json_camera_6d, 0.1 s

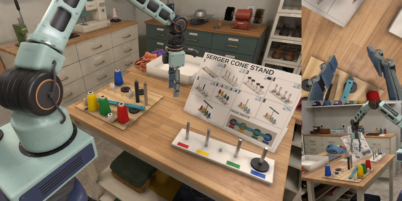R 104 -56 915, 3 84 54, 17 53 -83, 71. Base. Camera 597, -3 -84 -54
{"arm": {"position": [0.104, -0.056, 0.915], "rotation": [0.985, -0.117, 0.125, 0.169, 0.531, -0.831], "gripper": 0.071}, "base": [0.000, 0.000, 0.000]}

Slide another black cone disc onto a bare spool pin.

{"arm": {"position": [0.065, -0.078, 0.955], "rotation": [0.981, -0.128, 0.143, 0.190, 0.528, -0.828], "gripper": 0.071}, "base": [0.000, 0.000, 0.000]}
